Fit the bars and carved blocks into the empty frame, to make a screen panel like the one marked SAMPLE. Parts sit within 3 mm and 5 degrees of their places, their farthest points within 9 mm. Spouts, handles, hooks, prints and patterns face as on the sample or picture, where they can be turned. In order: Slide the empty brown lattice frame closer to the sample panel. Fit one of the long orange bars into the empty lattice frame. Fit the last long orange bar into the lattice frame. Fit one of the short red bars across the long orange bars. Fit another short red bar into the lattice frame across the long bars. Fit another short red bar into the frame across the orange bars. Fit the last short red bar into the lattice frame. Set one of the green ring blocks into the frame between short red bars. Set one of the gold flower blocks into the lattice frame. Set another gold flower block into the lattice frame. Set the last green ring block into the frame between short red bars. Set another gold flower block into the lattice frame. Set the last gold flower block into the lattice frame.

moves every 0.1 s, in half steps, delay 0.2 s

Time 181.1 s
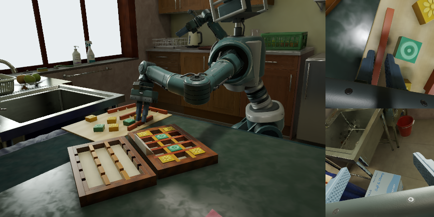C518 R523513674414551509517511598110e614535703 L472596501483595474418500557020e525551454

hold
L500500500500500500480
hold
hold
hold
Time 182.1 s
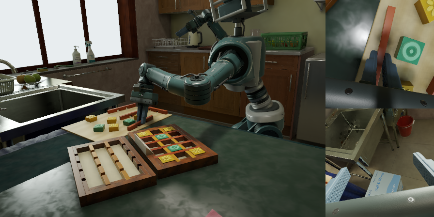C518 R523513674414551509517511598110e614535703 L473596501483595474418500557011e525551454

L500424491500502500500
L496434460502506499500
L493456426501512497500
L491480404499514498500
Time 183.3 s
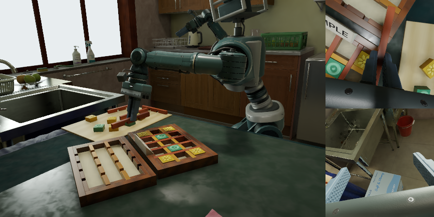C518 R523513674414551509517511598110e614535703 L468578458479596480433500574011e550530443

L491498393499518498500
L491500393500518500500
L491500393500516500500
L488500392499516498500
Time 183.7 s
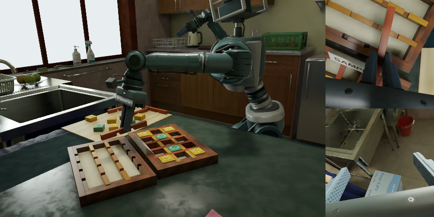C518 R523513674414551509517511598110e614535703 L465578431477596484444500583011e552530442

L488502397499516498500
L491514407498516501500
L494526423498514501500
L495534453499508498500
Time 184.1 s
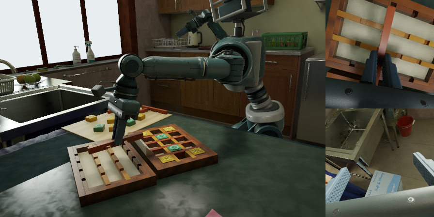C518 R523513674414551509517511598110e614535703 L462579408476596488454500589011e543536444

L496536482
L497522495
hold
hold
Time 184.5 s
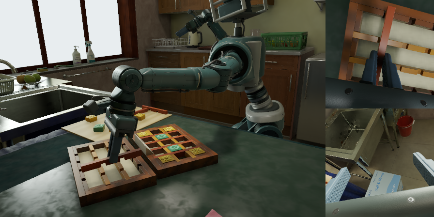C518 R523513674414551509517511598110e614535703 L461585400476596489459500591011e538539446

hold
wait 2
L497500504
hold
hold
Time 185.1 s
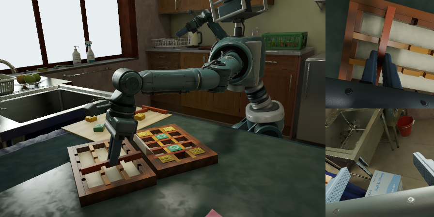C518 R523513674414551509517511598110e614535703 L461586400476596489459500591011e538540446

hold
L500502500
L500506500
L501510497
L501512497
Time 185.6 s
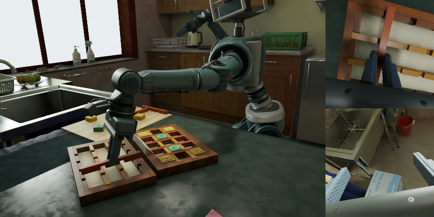C518 R523513674414551509517511598110e614535703 L461586400476596489459500591011e538540446

L500512500
L500510500499502503500
L500508500
L500506500500500500500
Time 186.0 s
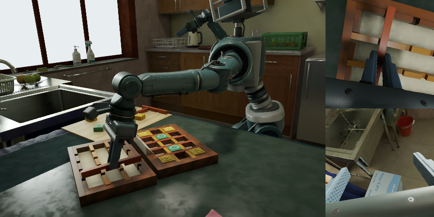C518 R523513674414551509517511598110e614535703 L461588400476596489459500591011e538540446

L498506501
L498506501
L499506498
L497506499499500503500
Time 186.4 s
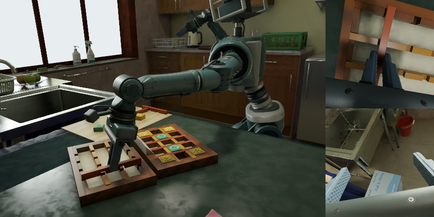C518 R523513674414551509517511598110e614535703 L461590400475596488459500591011e539539446

L498510501498500505500
L500514500
L500516500498500501500
L500520500
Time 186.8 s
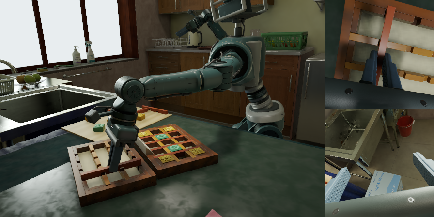C518 R523513674414551509517511598110e614535703 L461591400472595488459500591011e541538445

L498522501499500498500
L498524501
L498528501
L498530501
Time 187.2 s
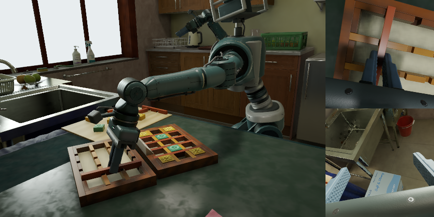C518 R523513674414551509517511598110e614535703 L461591400471595487459500591011e542537444

L496530502
L496528502
L498532501
hold
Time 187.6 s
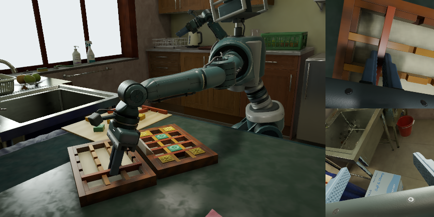C518 R523513674414551509517511598110e614535703 L461593399470595486459500591011e542537444

hold
hold
L499526503
L497530504
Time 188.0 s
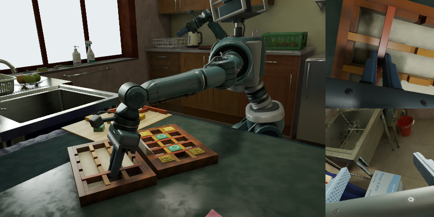C518 R523513674414551509517511598110e614535703 L461594399470594486459501591011e542537444

hold
hold
L499516503
L501506502501502497510
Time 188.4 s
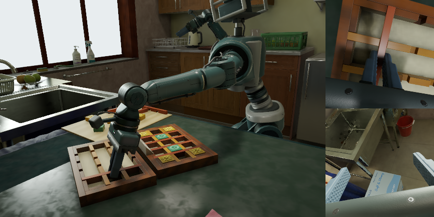C518 R523513674414551509517511598110e614535703 L461595399470595486459501591011e542537444

L501502502501502497509
L500500500502500499500
hold
hold
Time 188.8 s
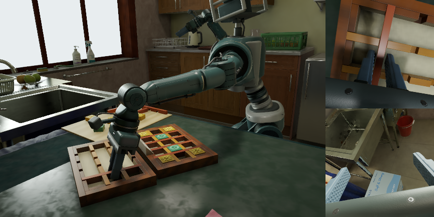C518 R523513674414551509517511598110e614535703 L461595400471595487460501592020e542537444

hold
hold
L500482500
L500462500
L503440505
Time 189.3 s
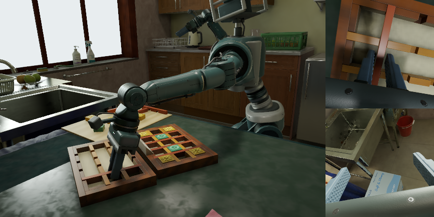C518 R523513674414551509517511598110e614535704 L461594400471595487460500591020e542537444

L502430517500498500512
L500444547500496500500
L499470580500494500500
L501490599500494500500e540474492
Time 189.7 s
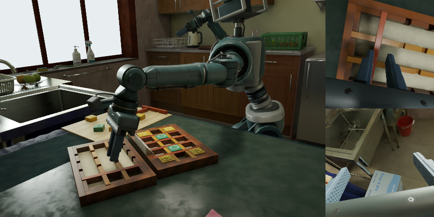C518 R523513674414551509517511598110e614535703 L461581402471595487458500591026e543535444

L501498604500492500500
L500502606502492499500
L500502606502492499500
L500502605500492500500
